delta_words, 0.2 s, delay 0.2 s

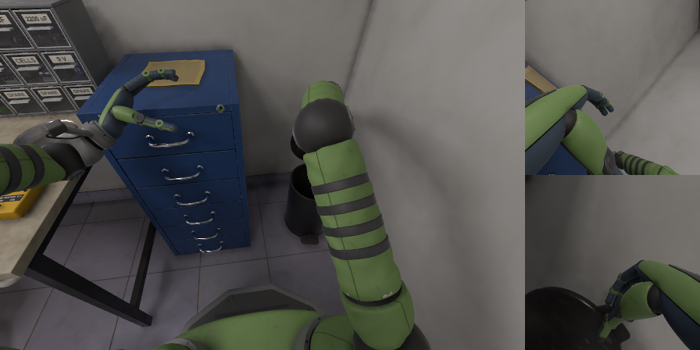R 245 522 833, 32 90 29, -26 -21 94, 37, tips 15 15 147, 23 67 144, 7 67 144. L -200 240 446, 99 -4 14, 15 42 -90, 118, tips 15 27 141, 23 -110 144, 6 -110 144. Camera 1128, 0 73 68, 100 0 0

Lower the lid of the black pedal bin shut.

R down 2 near 28 tipaway 2 cw 4 tipright 1 open 1t500500500i500500500m500500500 L right 0 tipaway 0
